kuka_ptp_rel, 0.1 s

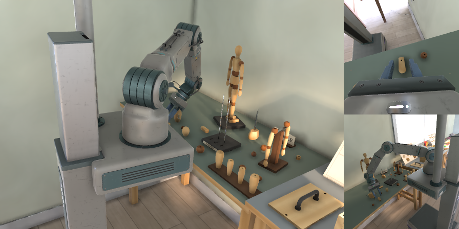R joints -42 70 6 73 25 65 -145, 349 450 51, -61 4 -79, 9 100 -1, 42. Torso joints 580. Base. Camera -262 -812 703, 41 81 -41, 90 -44 4

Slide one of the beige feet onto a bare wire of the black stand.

PTP_REL {A1 -0.04, A2 0.09, A3 0.03, A4 -0.02, A5 -0.01, A6 -0.10, A7 0.02}
